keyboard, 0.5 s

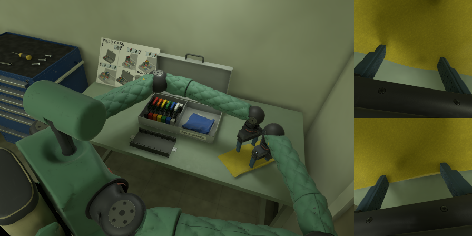R 433 952 725, -2 100 4, 90 0 43, 88. L 386 951 819, 2 100 -4, -90 0 -44, 88. Base. Camera 1835, 2 68 73, 100 -3 0

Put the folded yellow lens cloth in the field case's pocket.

R> a1 f11 s1 L> f11
